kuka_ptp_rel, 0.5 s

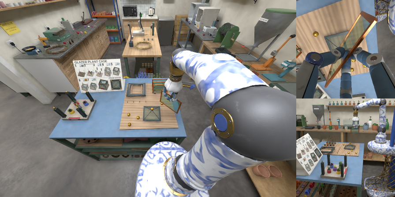R joints 19 -2 23 110 0 71 -131, 408 18 1162, 1 -2 -100, -70 71 -2, 0, tips 0 -9 147, 5 5 146, -6 5 145. Torso joints 583. Base. Head 0 49. Camera 19 151 1605, 66 0 -75, 0 -100 0

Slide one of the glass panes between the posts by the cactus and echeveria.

PTP_REL {A1 0.06, A2 0.07, A3 -0.07, A4 -0.04, A5 0.02, A6 0.00, A7 -0.14}
GRIP(7.6)
SET_base({forward 28.0, left 123.6, turn_left 0.38})
